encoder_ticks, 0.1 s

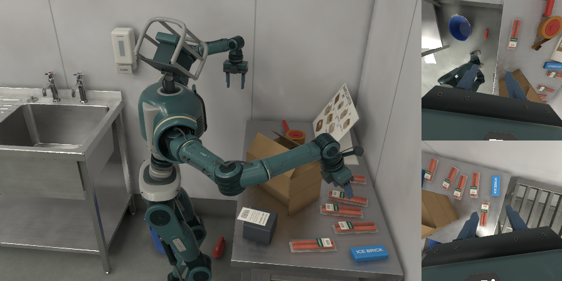R joints 100 66 -87 76 -87 77 -5, 571 -450 344, 42 11 -90, 25 -97 0, 60. L joints 129 78 -102 117 110 -109 -69, 339 350 382, -1 -1 -100, 93 -37 0, 60. Torso joints 461. Base. Camera 51 -1460 1174, 8 85 -52, 99 -10 -2
3191,2798,1058,2908,1061,2929,1993,60,3513,2930,888,3384,3305,810,1260,60,461,0,0,2048

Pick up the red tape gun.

3191,2796,1058,2906,1061,2929,1992,60,3513,2930,887,3383,3304,810,1259,60,461,0,0,2050
